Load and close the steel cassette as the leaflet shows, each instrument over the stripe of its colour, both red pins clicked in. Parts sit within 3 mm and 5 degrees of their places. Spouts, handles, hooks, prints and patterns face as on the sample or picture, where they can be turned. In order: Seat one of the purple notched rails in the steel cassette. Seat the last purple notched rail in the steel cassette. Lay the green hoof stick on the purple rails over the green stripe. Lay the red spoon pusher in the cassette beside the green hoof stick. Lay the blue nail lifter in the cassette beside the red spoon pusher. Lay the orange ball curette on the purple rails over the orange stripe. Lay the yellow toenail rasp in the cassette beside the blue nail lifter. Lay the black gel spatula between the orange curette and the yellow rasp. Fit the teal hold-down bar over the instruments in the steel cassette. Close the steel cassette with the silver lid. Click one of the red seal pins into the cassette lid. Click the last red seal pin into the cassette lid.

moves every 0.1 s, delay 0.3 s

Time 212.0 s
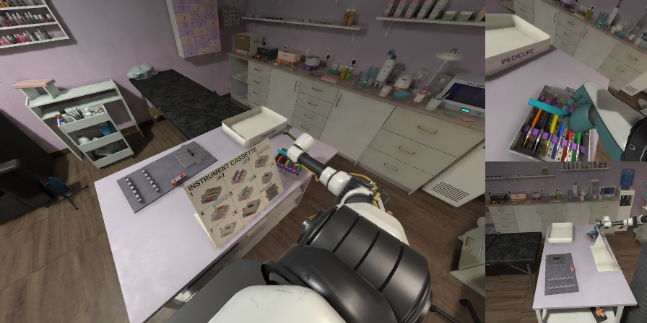C545 R570662413475595519562501578002t515534624i516556625m506545563r489543556l478542551e580603305 E460545

Rm500500503l501499502
hold
hold
hold
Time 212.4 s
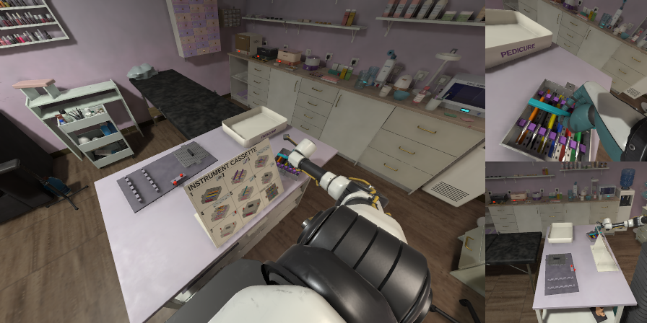C545 R571666412476595519560500580002t515534625i516557626m507544565r490542558l478541553e580605303 E460545

hold
hold
hold
hold
R499498499
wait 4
R499498500
hold
hold
hold
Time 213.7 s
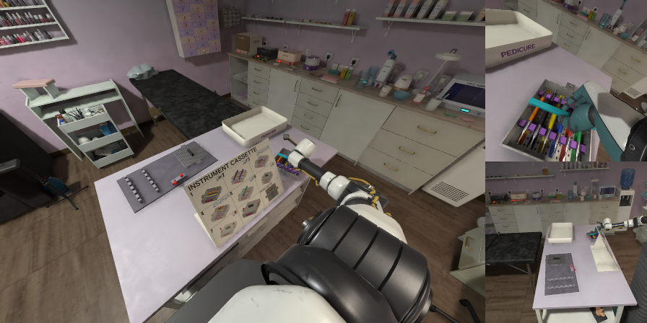C545 R571666412476595519560500580002t515534625i516557626m507544567r490542559l479540554e580605303 E460545

R500499500498500499500
R500501501496500499500
R500504501
R499505500
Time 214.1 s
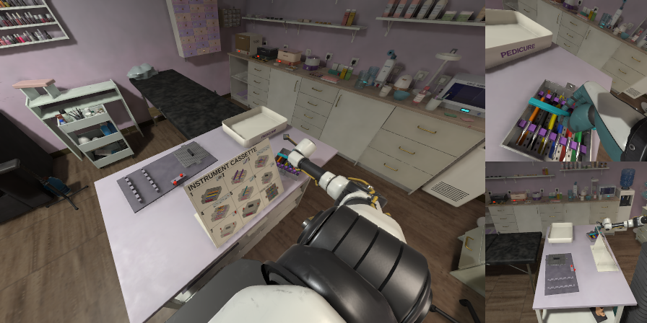C545 R571667412476595519560500580002t515534625i516557626m507544567r490542559l479540554e579605304 E460545

R498504499
R497503499
R498504499
R499504499
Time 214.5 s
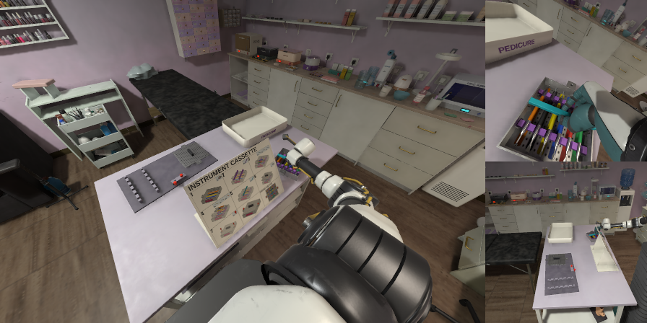C545 R571669413476596515560502580002t515534625i516557626m507544567r490542559l479540554e576607305 E460545

R499504499501500501500
R500503499502500502500
R500503499502500503500
R500502499502500503500
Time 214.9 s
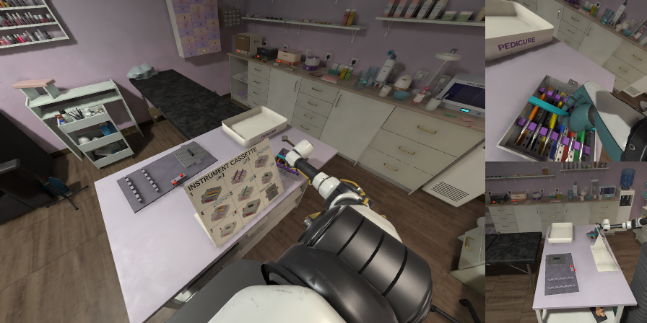C545 R571671413476596515560502580002t515534625i516557626m507544567r490542559l479540554e574609305 E460545

R500501498502500502500
R499499498501500501500
R499499499t501507498i501494498r500500501
Rt500506499i501495499
